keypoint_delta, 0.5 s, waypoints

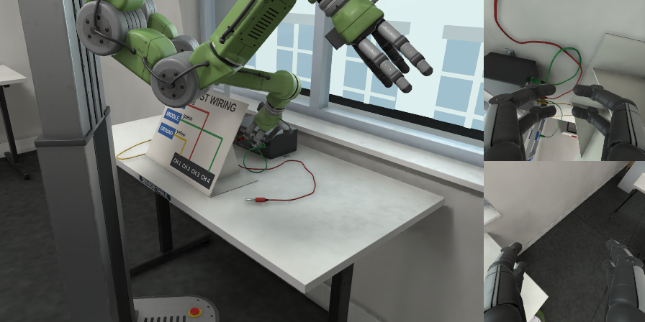R 264 148 706, 67 71 -23, -15 -18 -97, 126, tips 18 -74 147, 18 74 147, -18 74 147, -18 -74 147. L 53 493 1342, -27 83 48, -70 17 -69, 23, tips 19 19 130, 18 -20 130, -18 -19 131, -18 19 130. Base. Camera 609, 0 39 92, 100 0 0

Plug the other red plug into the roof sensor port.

R500500500r500500500 L506519403560531447524527458t500501500i500500500m500500500r500500500 B500500500
